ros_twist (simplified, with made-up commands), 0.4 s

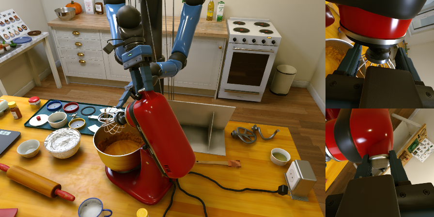R 770 -144 466, 61 12 -79, 60 58 55, 36. L 708 -204 334, 80 -53 -29, -13 -61 78, 65. Base. Camera 1371 -194 837, -79 14 -60, 17 98 1

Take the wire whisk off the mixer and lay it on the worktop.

right_twist: {linear: {x: 0.000, y: 0.000, z: 0.000}, angular: {x: 0.00, y: 0.00, z: 0.00}}
right_gripper: {position: 0.000}
left_twist: {linear: {x: 0.045, y: -0.030, z: -0.017}, angular: {x: 0.00, y: 0.00, z: 0.00}}
left_gripper: {position: 0.065}
cmd_vel: {linear: {x: 0.000, y: 0.000}, angular: {z: 0.000}}
